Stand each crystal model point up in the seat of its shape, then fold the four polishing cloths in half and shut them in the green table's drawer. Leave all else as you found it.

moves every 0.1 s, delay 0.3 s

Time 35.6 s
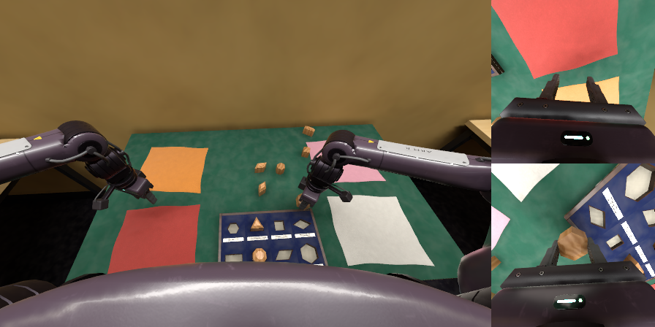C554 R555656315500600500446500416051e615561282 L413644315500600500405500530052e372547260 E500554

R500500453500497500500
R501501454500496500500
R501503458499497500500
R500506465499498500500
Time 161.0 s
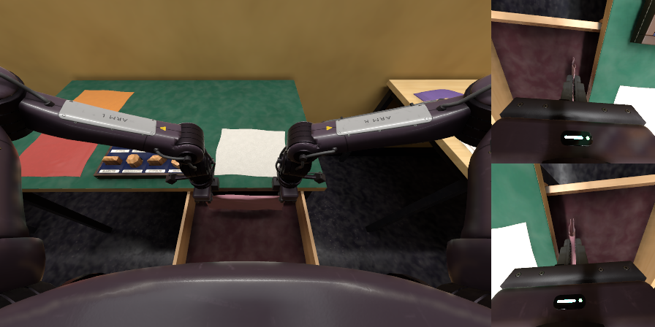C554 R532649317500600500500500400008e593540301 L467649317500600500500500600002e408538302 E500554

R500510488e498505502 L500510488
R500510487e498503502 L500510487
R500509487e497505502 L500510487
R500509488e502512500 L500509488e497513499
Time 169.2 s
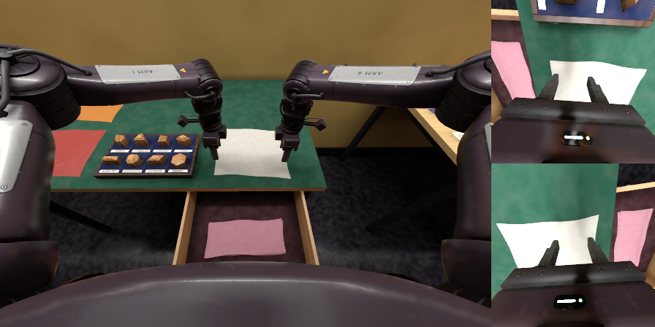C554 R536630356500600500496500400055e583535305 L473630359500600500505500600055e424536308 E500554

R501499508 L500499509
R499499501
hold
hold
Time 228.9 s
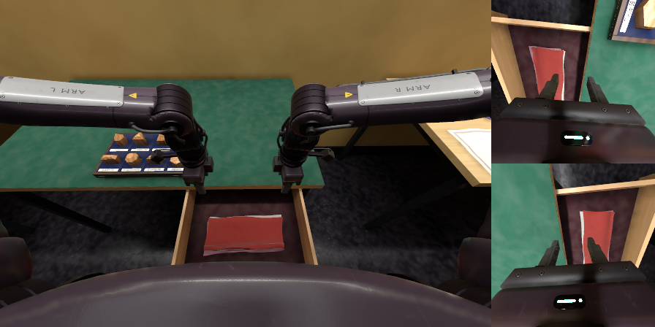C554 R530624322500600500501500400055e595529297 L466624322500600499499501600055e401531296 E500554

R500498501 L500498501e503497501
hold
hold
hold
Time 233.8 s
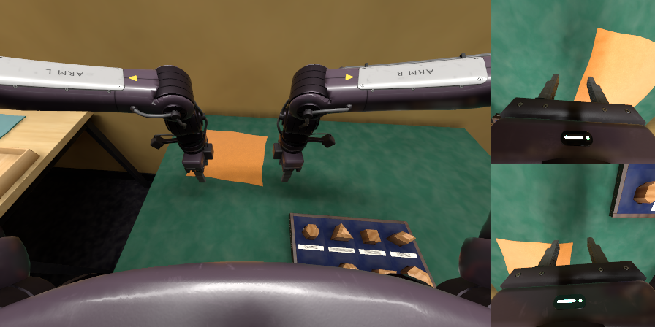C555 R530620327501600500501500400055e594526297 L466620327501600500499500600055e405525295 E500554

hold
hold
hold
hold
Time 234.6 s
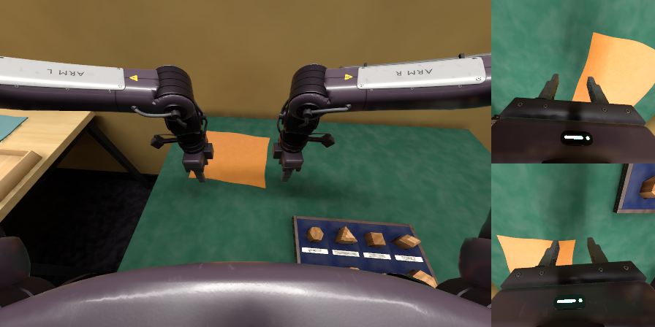C554 R530620328500600500501500400055e593526297 L466620327500600500499500600055e404525296 E500554

R491506518500503500500 L492506525500503500500
R489507525500503500500 L490508533500504500500
R486509529500504500500 L489508539501504500500
R485509532501505500500 L488509541501505500500e517504511
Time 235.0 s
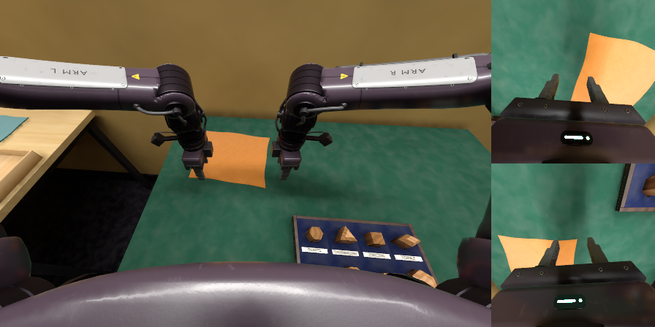C554 R529621330500600500499500400055e591527299 L465621331500600500501500600055e404525297 E500554

R485509533501505500500 L487509542500505500500
R486509532501505500500 L488508542501505500500
R486510529500505501500 L488508539501505500500
R488508526500504501500 L489507536501504500500
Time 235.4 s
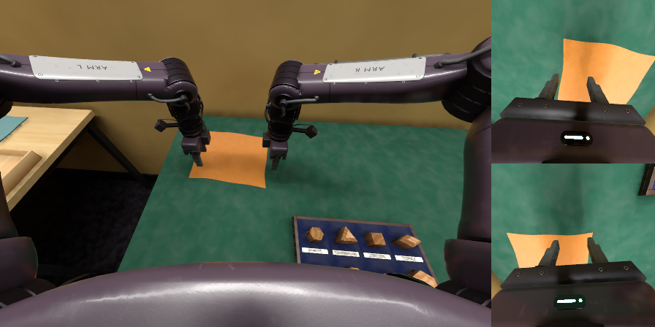C554 R523625343500600500493500400055e581530304 L460625348500600499507501600055e410527300 E500554

R491505519501503500500e475506506 L493505527501503501500
R494503512501502500500 L496503517501502501500e515513508
R498500505501501500500 L498501507
R500499500
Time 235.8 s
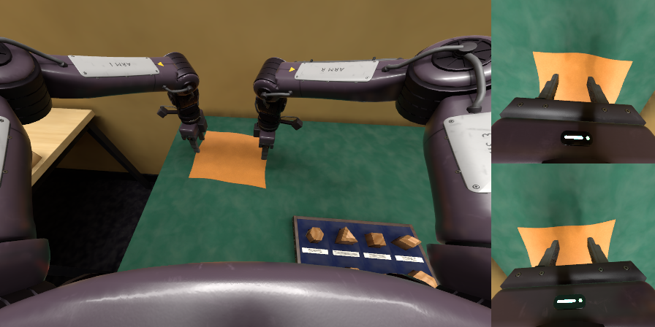C554 R517629357500600499486499401055e569535309 L455629366501600499514501599055e419531305 E500554

hold
hold
R502506499 L500505499
R502513500 L499512499
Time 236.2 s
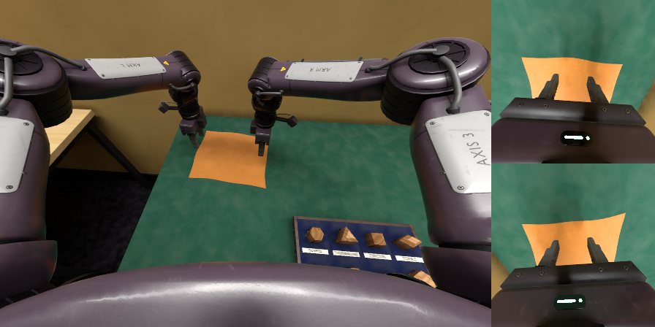C554 R515630360500600500484500401055e565535309 L453630370500600500516500599055e422534307 E500554

R503520500 L498520499
R503525499 L498525499
R502525499 L499524499
R502521499 L500520498
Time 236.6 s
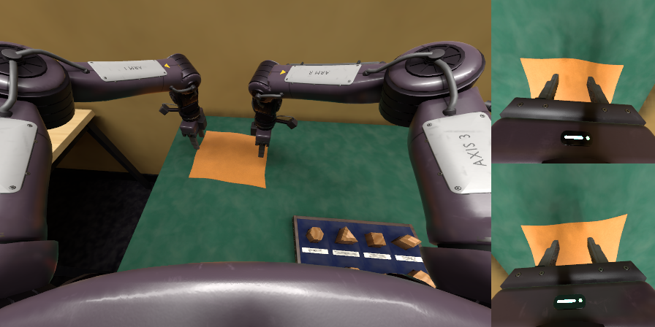C554 R516633361500600500484500401055e565537310 L453633371500600500516500599055e422536307 E500554

R501515498 L500514498e503516503
R500509498 L500509498e501515502
R500504499 L499504498500499499500e503510501
Le504505501
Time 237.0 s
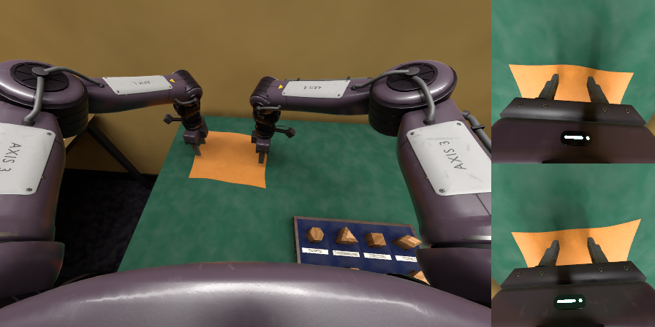C555 R517644361500600500484500401055e564543310 L453643371500600500516500599055e423542308 E500554

hold
hold
L501499499
hold
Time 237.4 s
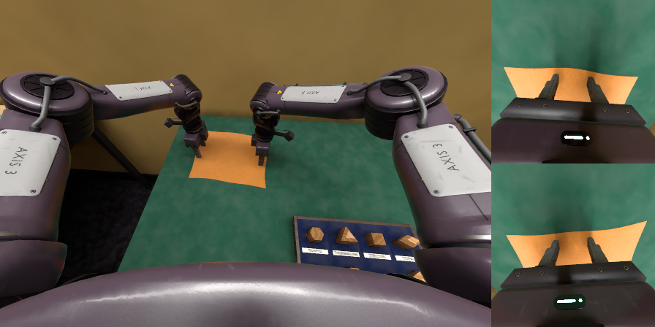C554 R517646361500600500484500401055e563545311 L452646371501600500515500599055e422545308 E500554

R501500499
R501501499 L500501498
L500502498
R500500498 L500502498
R500501498 L501502499
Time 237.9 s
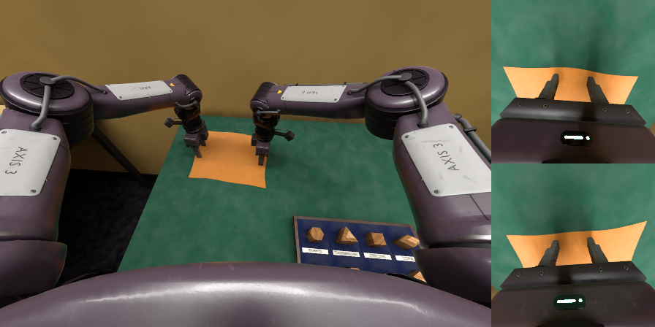C554 R517646361500600500484500401055e563545311 L452646371501600500515500599055e422545309 E500554

L501503498
R501501499
hold
R501501499
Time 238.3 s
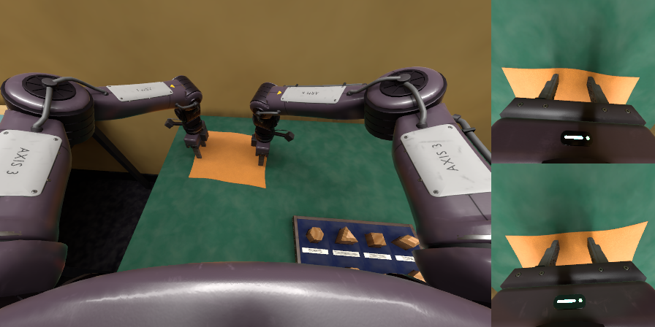C554 R517647361500600500484500401055e563545311 L452647371501600500515500599055e422546309 E500554

L500502498500500500500
R501502499500500500493 L500502498500500500493
hold
L501503498500500500493
R501502499500500500504
L501502498
L500502499
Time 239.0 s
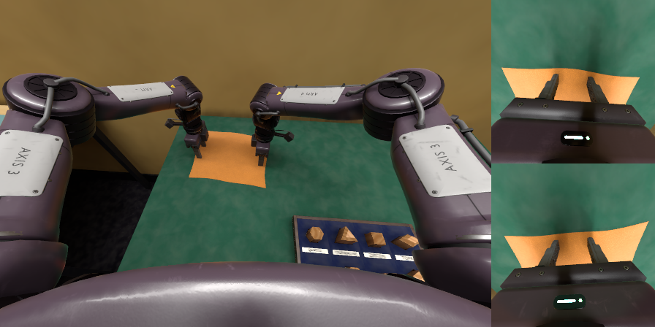C554 R516647361500600500484500401055e563546311 L452647371500600500515500599055e422546309 E500554

hold
hold
R501502499500500500493 L500503499500500500494
hold
L500502498
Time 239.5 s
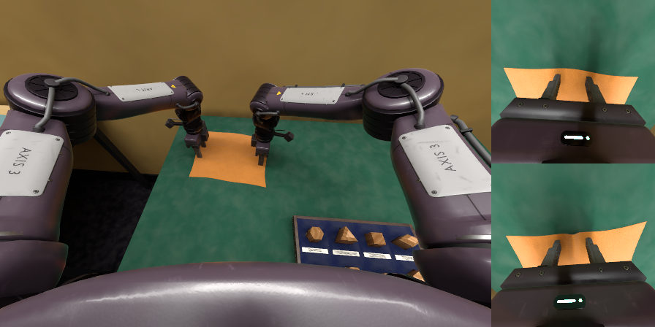C554 R516647361500600500484500401049e563546312 L452647371500600500516500599048e423546309 E500554

R501502499500500500504
hold
hold
R501502499500500500493 L500502498500500500493
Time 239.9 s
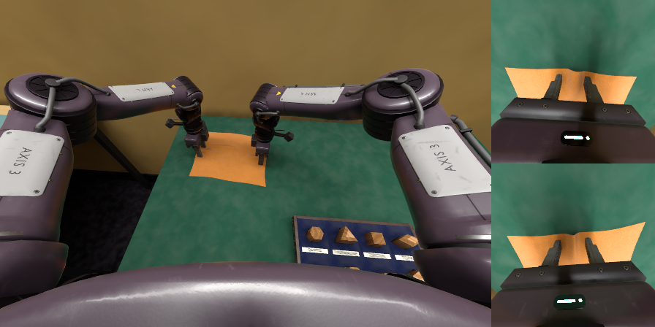C554 R516647361500600500484500401042e563546312 L452647371500600500516500599042e423546309 E500554

hold
hold
R501502499500500501504
L500503499
hold
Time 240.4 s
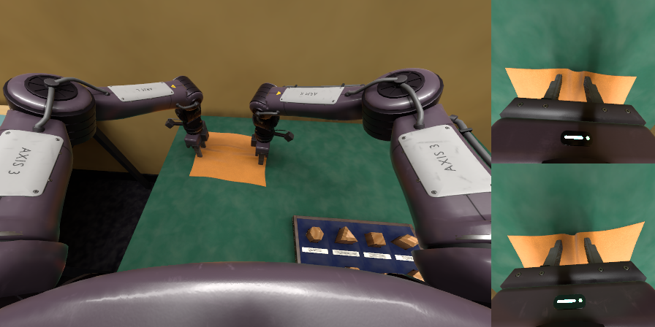C554 R516647361500600500484500401042e563546311 L452647371500600500516500599038e423546309 E500554

R501502498500500500494 L500502499500500500494
hold
hold
hold
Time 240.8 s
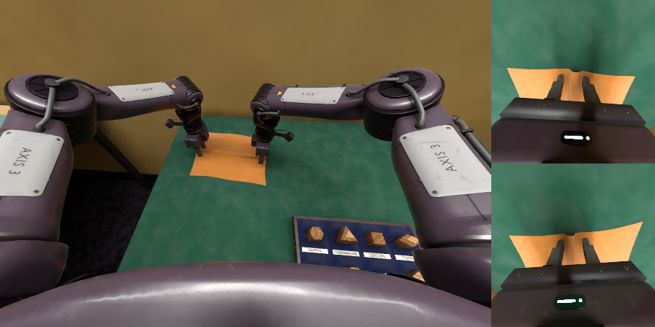C554 R516647361499600500484500401036e563546312 L452647371500600500516500599036e423546309 E500554

hold
hold
R501502499500500500493 L500502498500500500493
hold
hold
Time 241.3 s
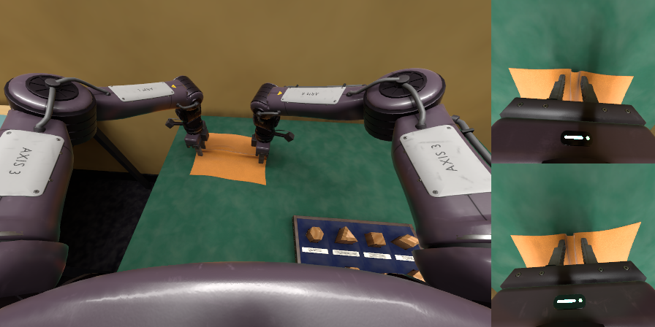C554 R516647361499600500484500401030e563546311 L453647371500600500516500599030e423546309 E500554

L500503498500500500504
hold
hold
R501502498500500500494 L500502499500500500494
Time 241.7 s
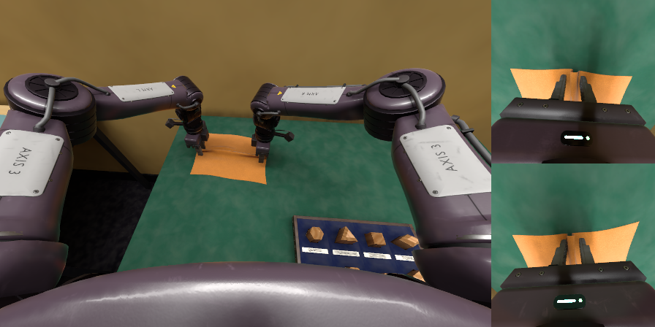C554 R516647361499600500484500401023e563546311 L453647371500600500516500599023e423546309 E500554

hold
hold
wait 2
R501501499
R501502499500500500494 L500503498500500500494
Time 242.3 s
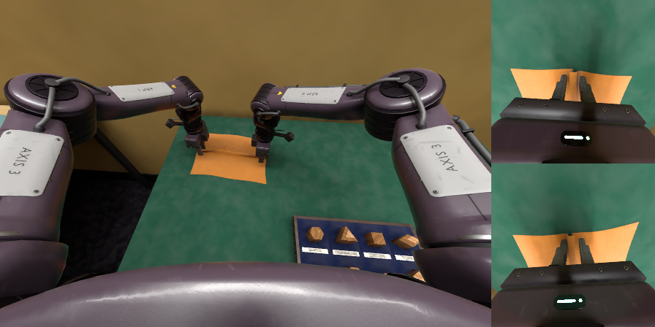C554 R516647361499600500484500401017e563546311 L453647371500600500516500599021e423546309 E500554

hold
L500502498
hold
R501501498500500500495 L500502498500500499496
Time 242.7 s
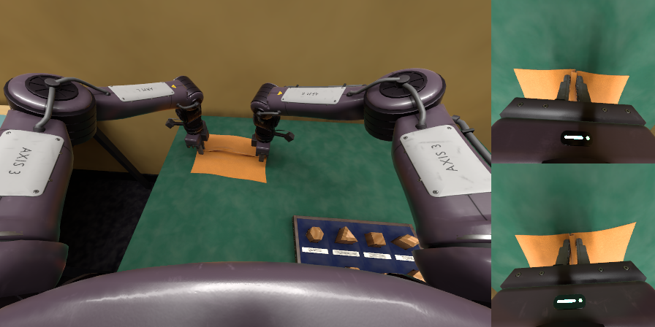C554 R517647361499600500484500401012e563546311 L453647371500600501516499599012e423546309 E500554

hold
R501502499 L500503498
hold
R501502499500500500495 L500502498499500500495
hold
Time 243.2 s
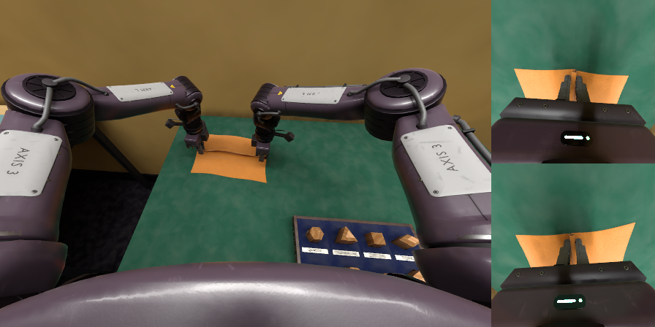C554 R517647361499600500484500401010e564546311 L453647371501600501516499599010e422546309 E500554

R501502499 L499503498
hold
hold
hold
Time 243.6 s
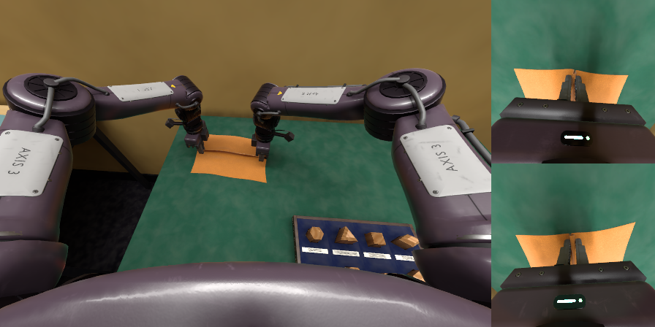C554 R516647361499600500484500401009e563546311 L453647371501600500516500599007e422546309 E500554

R501501499
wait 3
R501499498500499499500 L499501498500499501500
R501496498 L499498498
R501492498 L499493498
R501486499 L500487498
R500482498 L500482497
R500480497 L500480496
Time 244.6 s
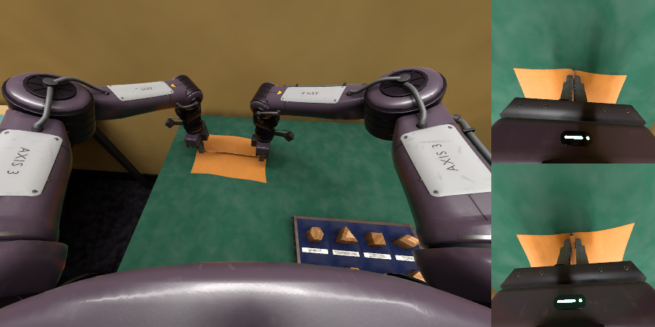C554 R517647361500600500485500401009e563545311 L452647371500600500515500599003e422546309 E500554

R501478496 L500478496
R501475495 L500475496
R500474494499500499500 L500473494
R500473494 L500472494
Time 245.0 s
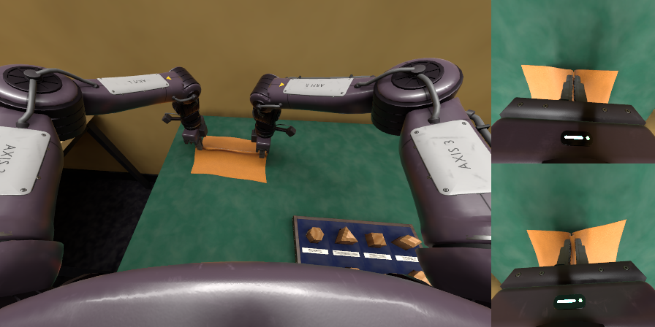C554 R516639360500600500485500401009e565541310 L452640370500600500515500599003e420542308 E500554

R500472494500500500500e499483497 L500472494
R500472494e500479495 L500473493
R501473493e499479494 L501473493
R501475492e500483494 L501474491e502482495
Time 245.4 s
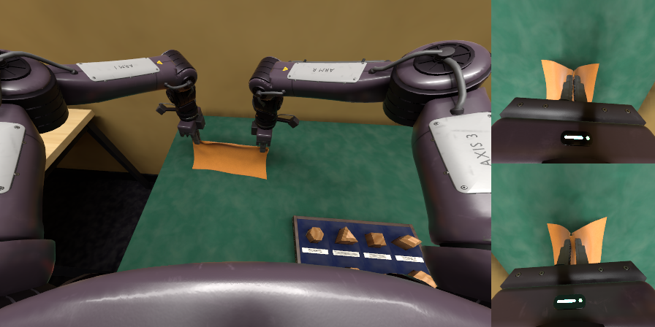C554 R516628358501600500485500401009e567535309 L452628369500600500515500599003e418536306 E500554

R503479488500499500500e504487495 L502478486500499501500e500480493
R504483484500498500500e507486493 L504483480500498501500e495486493
R507488478500498500500e511485492 L506489473500498500500e489493492
R509493473499497500500e515489492 L507493467500497500500e487492490
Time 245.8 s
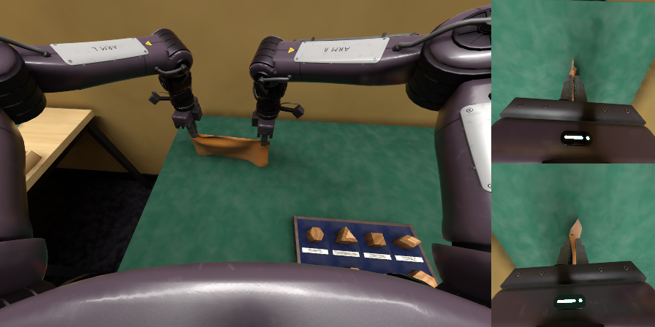C554 R516617356501600500485500401009e568526306 L452617366500600500515500599003e416528303 E500554

R510497471499496500500e518495492 L508497463500496500500e488490489
R510499470500496500500e519498493 L509499462499496500500e489493490
R510499470500497500500e519498492 L510499462499497500500
R510498470500497500500 L510498462500497500500
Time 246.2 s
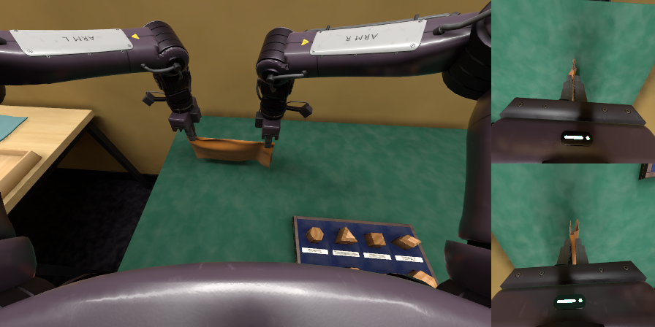C554 R519611347501600500488500401009e575519302 L455612355499600501512499599003e410523298 E500554

R510498469499496500500 L509498462500496500500e490498492
R510498470499496500500 L509498462500496500500e495491491
R509499473500497500500 L509499464499497500500e497492493
R508499476500498500500 L508499469499498500500e496497496
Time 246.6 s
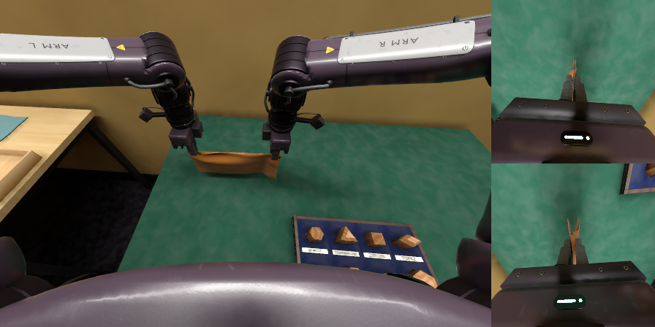C554 R523611334501600500494500400009e584518298 L459611338499600501506500600003e403521293 E500554

R506499482500498500500 L506499478500498499500e497499497
R504500488 L503500485
R501500494 L501500492499499500500
hold
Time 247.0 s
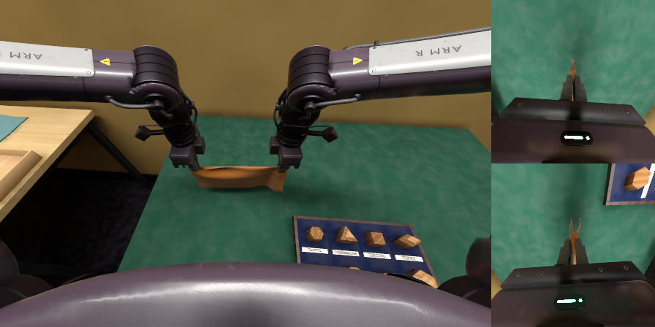C554 R527610323500600500499500400009e591517294 L462611324499600500501500600003e401518290 E500554

R500499499
hold
hold
hold
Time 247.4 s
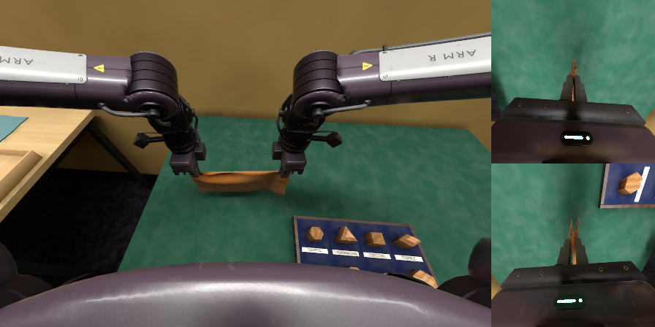C554 R528610320500600500500500400009e593518293 L463611320500600500499500600003e400518289 E500554

hold
B497500500
B490500499
B480500497
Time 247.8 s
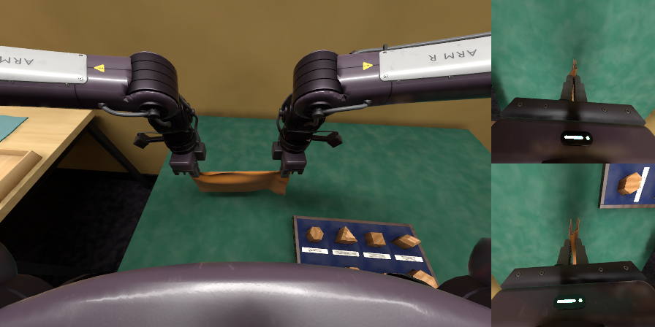C554 R528610320500600500500500400009e593517293 L463611320500600500500500600003e400518289 E500554

B469501496
B459501495
B451501494
B445501493
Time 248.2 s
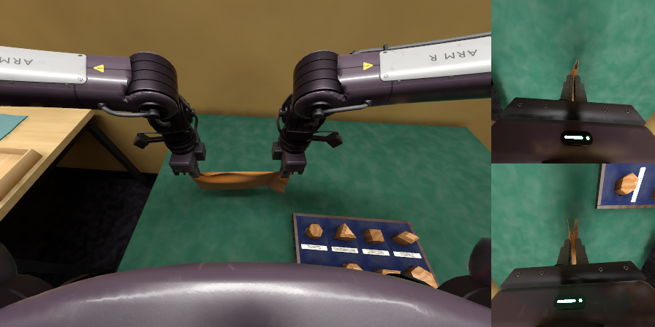C555 R528611319500600500500500400009e593517291 L463611319500600499499501600003e400518287 E500554

B440501493
B436501492
B435502492
B436502492
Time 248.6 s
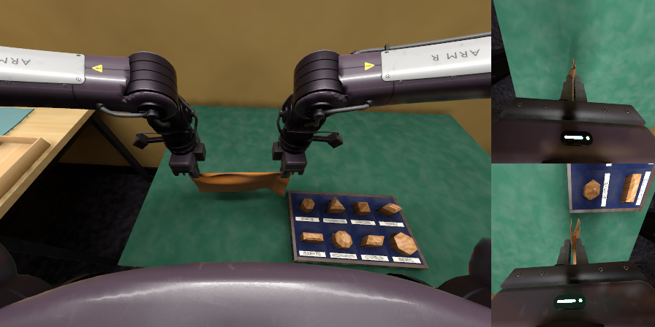C554 R528610319500600500500500400009e593517293 L463611319500600500500500600003e400518288 E500554

B438501492
B442501493
B447501493
B454501494
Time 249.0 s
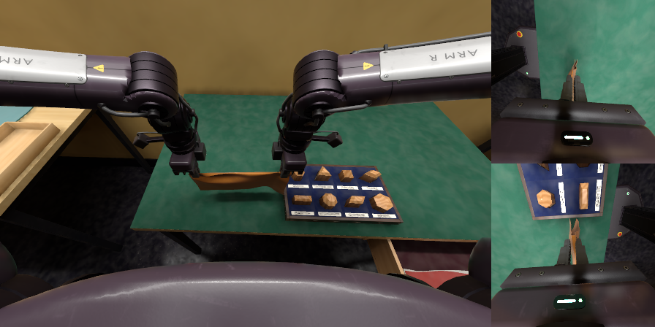C554 R528610320500600500500500400009e593517293 L463611320500600500500500600003e400518289 E500554

B463501496
B473501497
B483500498
hold
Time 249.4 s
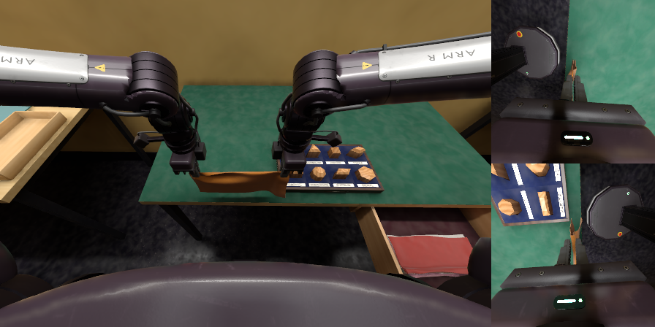C554 R528610320500600500500500400009e593518294 L463611320500600500500500600003e400518290 E500554

B499497500
B501492500
B500486500
B499480500
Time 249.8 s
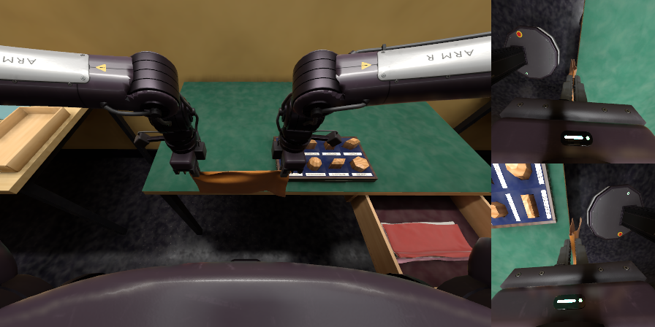C554 R528610321500600500500500400009e593518295 L463611321500600500499500600003e400518291 E500554

B498474500
B498468500
B498463500
B499459500
